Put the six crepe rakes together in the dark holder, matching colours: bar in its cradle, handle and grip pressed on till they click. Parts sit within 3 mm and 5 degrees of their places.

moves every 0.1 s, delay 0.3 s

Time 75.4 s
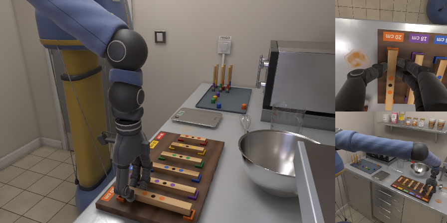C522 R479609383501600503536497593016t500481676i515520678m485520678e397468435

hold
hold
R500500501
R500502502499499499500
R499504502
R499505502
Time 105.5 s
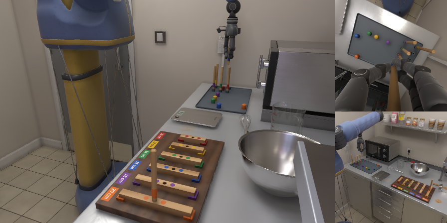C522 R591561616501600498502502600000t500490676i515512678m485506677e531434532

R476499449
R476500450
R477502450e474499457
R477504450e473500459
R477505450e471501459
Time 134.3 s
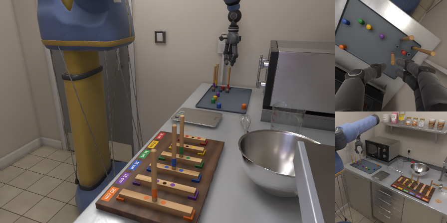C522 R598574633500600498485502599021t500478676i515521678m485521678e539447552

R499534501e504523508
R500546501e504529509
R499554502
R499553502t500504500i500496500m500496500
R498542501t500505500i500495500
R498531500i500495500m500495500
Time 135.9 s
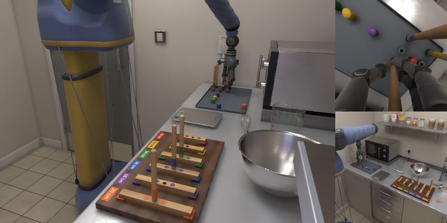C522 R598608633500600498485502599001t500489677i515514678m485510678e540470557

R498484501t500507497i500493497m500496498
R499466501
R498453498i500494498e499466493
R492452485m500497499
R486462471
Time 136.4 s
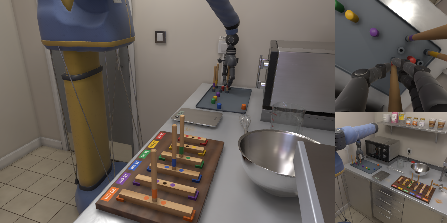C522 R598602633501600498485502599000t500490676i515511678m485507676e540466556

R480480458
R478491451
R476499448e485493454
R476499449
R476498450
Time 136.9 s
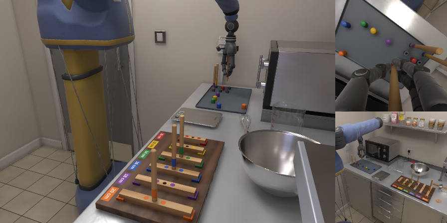C522 R592587619501600498485502599000t500490676i515510678m485507677e537454542

R476498450
R476499450499500501500e479496458
R476499450e477494459
R477499450e475494459
R476499449
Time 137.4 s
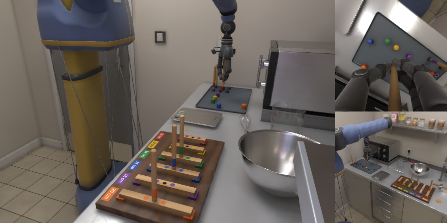C522 R580587592501600498485502599000t500490676i515510678m485507676e527450515

R476498450
R477498450e470497461
R477498450e468496462
R476498450499500500500e466498462
R476499450e465499464
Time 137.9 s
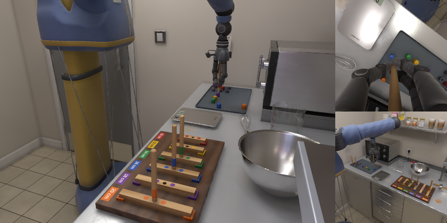C522 R567586561501600498485503599000t500490676i515510678m485507676e510446488

R476498450e463498465
R477498450e458509461
R476498449e455516461
R476499449
R477498450
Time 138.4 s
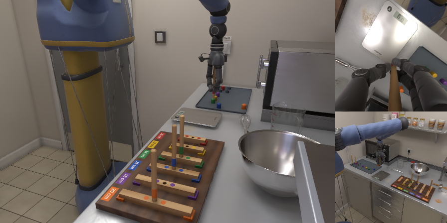C522 R557586537501600497485503599000t500490676i515510678m485507676e495445473

R477497450
R477498451e453509472
R476498450e452515474
R476499449e453512477
R476499449e457507482
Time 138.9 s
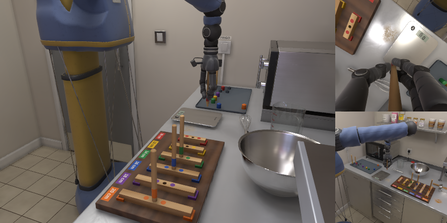C522 R544586507501600497485503599000t500490676i515510678m485507676e466450452

R477497450e457502484
R477498450e459505486
R477500451499500500500e461504488
R479511457
R483521465
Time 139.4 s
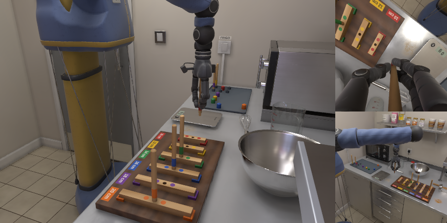C522 R533586482501600497485503599000t500490676i515510678m485507676e447453443

R490524480e489518496
R497519493e497519498
R499510500e499514499
hold
R499498502
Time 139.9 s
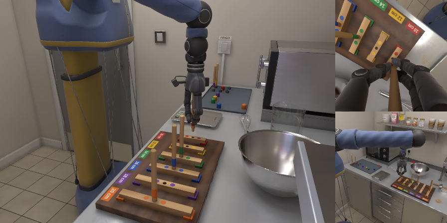C522 R526594464501600497485503599000t500490676i515510678m485507676e432458438

hold
hold
hold
hold
R500498502
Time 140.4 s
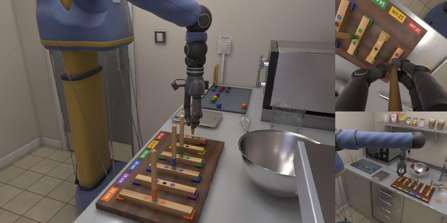C522 R525596464501600497485503599000t500490676i515510678m485507676e432461438

hold
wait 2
R500500501
R500503500500500501500
R500505500
R500506501
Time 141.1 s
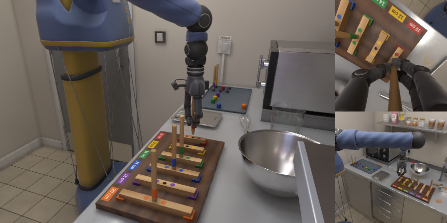C522 R526596464501600497485503599000t500490676i515510678m485507676e432461438

R499507502
R499506502
R499503502
hold
hold
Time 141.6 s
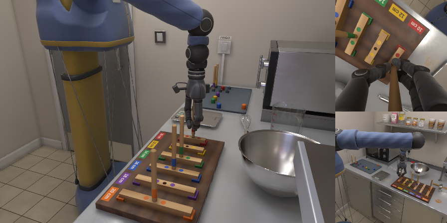C522 R526600463500600497485503599000t500490676i515510678m485507676e434462439

hold
R499503501
R499507501
R499510501t500501498i500499498m500502500
R500510501t500492500i500507500m500510501
R499512501t500486501i500513501m500516502
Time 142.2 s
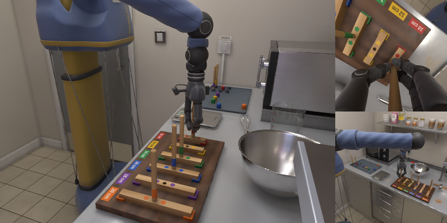C522 R526601464500600497485503599000t500490676i515510678m485507676e435463439

R499514501t500486501i500513501m500516502
R498514501i500512501m500511501
Rt500497500i500504500m500504500
hold
hold
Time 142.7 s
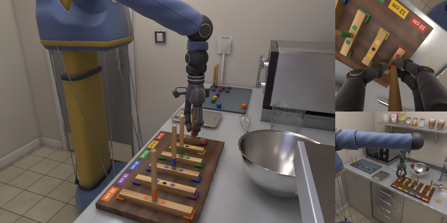C522 R526603464500600497485503599019t500478676i515520678m485520678e436464439

R497501501i500499500
R497488501i500499500e496494499
R498475502e495488499
R498462503
R498450504
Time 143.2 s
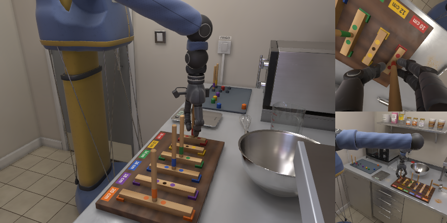C522 R526603463500600497485503599026t500475676i515525678m485524678e435464439

R498444504
R500440505e492479500
R503444510t500502500i500497500m500497500
R508456526t500502499i500498499m500498499
R514471542t500502500i500498500m500498500
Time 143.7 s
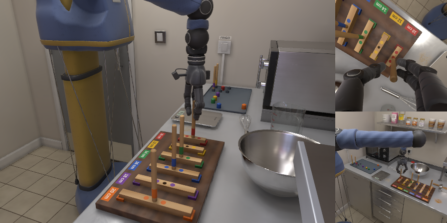C522 R526584464501600497484503599026t500475676i515524678m485524678e429457438

R517485553t500502500i500498500m500499500e535490509
R517494557t500501501i500499501e540485512
R517498558501500500500t500502500i500498500m500498500e540481514
R516498557t500500501i500500499m500499500e541486516
R515498556t500499500i500500499e540492516
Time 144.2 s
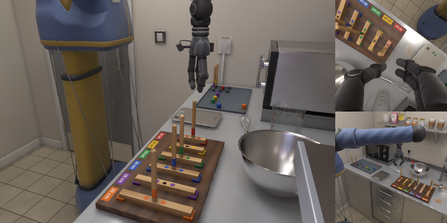C522 R531564479500600496485504599022t500477676i515522678m485522678e436449440

R516498557t500499500i500501500
R517498557
R517499557e544500522
R517498557e543498524
R516498557e542497526
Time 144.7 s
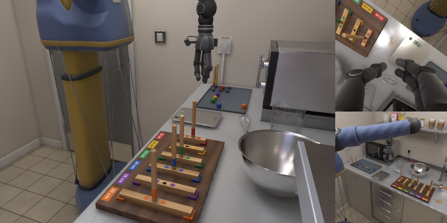C522 R539564508500600497485503599020t500477677i515521677m485520678e459441449

R516498557
R517498556
R517498556e541498533
R516498557e541484540
R516497558e540483543
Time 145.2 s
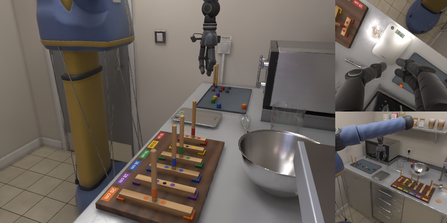C522 R548564537500600497485503599021t500477677i515521678m485520678e483439464

R516497557e537493541
R516498556e534502538
R516498556e533505539
R516498556e531504540
R517498556e530504543
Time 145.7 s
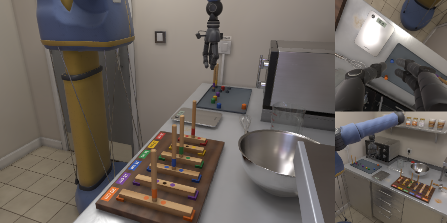C522 R557563567500600497485503599021t500477677i515521678m485520678e505434486

R517498556e528505544
R516497557e526506544
R516498557e524505545
R516498557
R516498557
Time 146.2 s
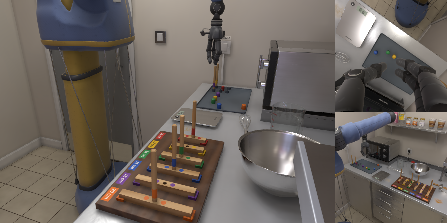C522 R566563596500600497485503599021t500477677i515521678m485520678e521435509

R516498557e518503549
R516498556e515490558
R517498556e512488559
R517497557e511498556
R515501556e510509552
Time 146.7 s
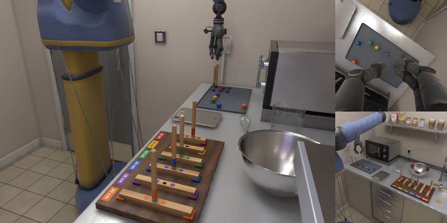C522 R574563625500600497485503599021t500477677i515521678m485520678e533437536

R514512549e509517547
R511523540e508524540
R507526523e506524524
R502521509e504519510
R499511501e502511501
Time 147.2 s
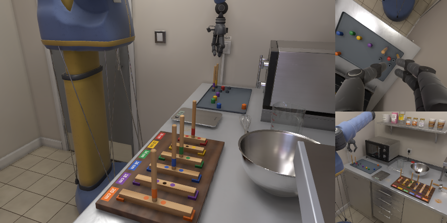C522 R583566656499600497485503599021t500477677i515521678m485520678e539439570

R498503499e500503497
hold
hold
hold
hold
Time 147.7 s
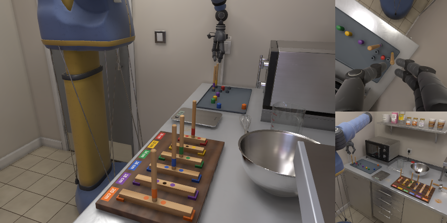C522 R585573660500600497485503599021t500477677i515521678m485520678e540443573

R499500500
R498500500
R498499500
hold
hold
hold
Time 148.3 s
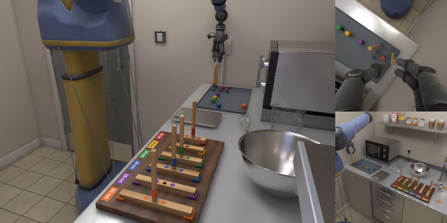C522 R585574660500600497485503599021t500477677i515521678m485520678e540443572

R499508500
R500518500501500500500
R500534500
R500546500
R499554501e504537510
R499553501t500504500i500496500m500497500
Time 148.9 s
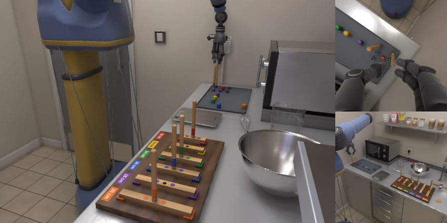C522 R585577659500600498485502599021t500477677i515521678m485520678e540446572

R499543501t500505500i500495500m500496500
R497533501t500505500m500496500
R499519500t500505500i500495500m500496500
R499512500t500505500i500495500m500496500
R499505500t500505500i500495500m500496500
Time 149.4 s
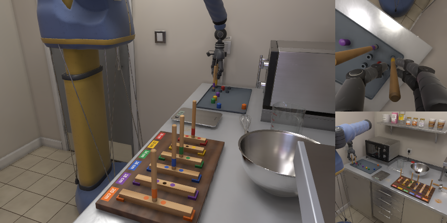C522 R585605660499600498485502599014t500481677i515518678m485518678e542466577

Rt500505500i500499500m500496500
Rt500505500i500501500m500496500
Rt500500499m500496500
Rt500499500m500495500
Rt500502500i500499500m500500499
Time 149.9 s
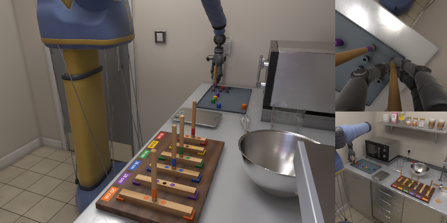C522 R585608660500600498485502599003t500488677i515514678m485512678e542468577

R498502501t500506499i500496499m500499499
R498495501t500508497i500494498m500497498
R498485501t500509496i500493497m500496498
R499467501
R499451501m500497499
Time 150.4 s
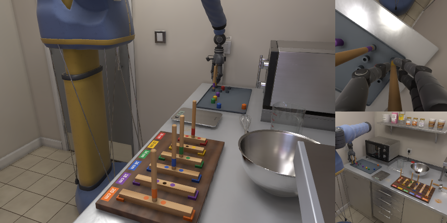C522 R585608659500600498485502599000t500490677i515514678m485509677e542468577

R499443500e499464493
R498442499e498462495
R497443494e496461489
R494448486
R491454473
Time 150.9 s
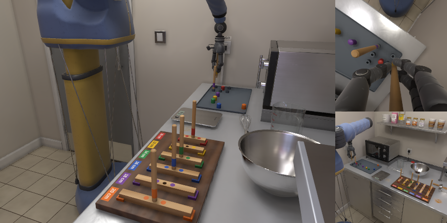C522 R585588659501600498485502599000t500491676i515512677m485508676e542456573

R487464461
R484477452499499501500
R482486448499498501500e488484451
R482492447e487489450
R482494447500499501500e485492449
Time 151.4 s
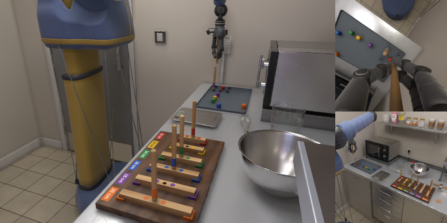C522 R581565647501600498485502599000t500491676i515512677m485507676e538438559

R482495448500499501500e483493450
R482494448499498500500
R482493448
R482494448499499501500
R482494448500499501500e475494453
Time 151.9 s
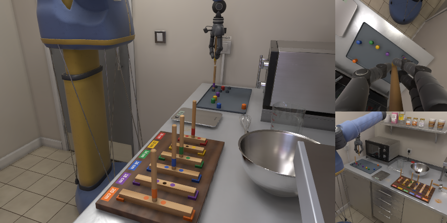C522 R572561618501600498482502598000t500491676i515512677m485507676e531431532

R482494448e473492456
R482494448499499500500e472493457
R482494449499498500500e470496457
R482494449e468496458
R482494449500499501500e466497459
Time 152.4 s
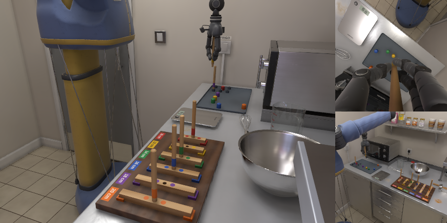C522 R563558590501600498480502598000t500491676i515512677m485507676e518427507

R482493448499499501500e464497460
R482493448499499501500e463498462
R482494449499499500500e461500462
R483493448499499500500e460499464
R482494448499498500500e459499467
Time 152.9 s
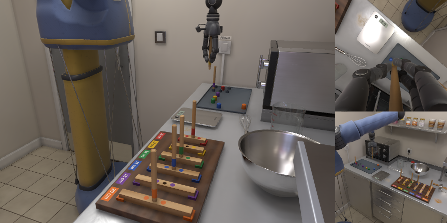C522 R555556561501600498477502597000t500491676i515512677m485507676e500424484

R482494448e457500468
R482493449e456503469
R482493449500499501500e456504471
R483494448e457505474
R483496448499499500500e457506476
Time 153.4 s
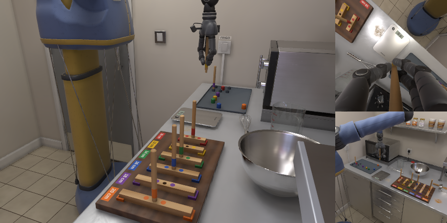C522 R546553533502600498475502597000t500491676i515512677m485507676e479423465

R482498448499499500500e457508478
R482498449499498500500e458509480
R482501448e460511482
R482503448499499500500e462512484
R482505449499499500500e463514485
